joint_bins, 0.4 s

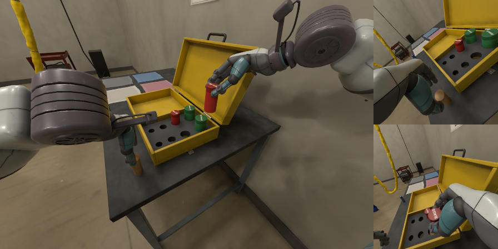R joints 27 91 30 136 82 -54 88, 604 -268 273, 21 67 -72, 95 -32 -1, 36, tips 21 28 153, 30 84 155, 6 86 155. L joints 125 40 -79 138 59 -100 91, 575 29 124, 1 0 -100, -100 3 -1, 58, tips 21 -18 153, 30 -97 155, 6 -97 154. Torso joints 278. Base. Head -22 38. Camera 259 -33 439, 73 -29 -62, -37 -93 0

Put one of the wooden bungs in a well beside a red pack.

95 174 122 110 156 194 95 46 128 128 128 128 128 128 128 128 128 128 127 128 128 128 128 128 126 128 128 128 128 128 128 128 128 128 128 128 128 128 128 128
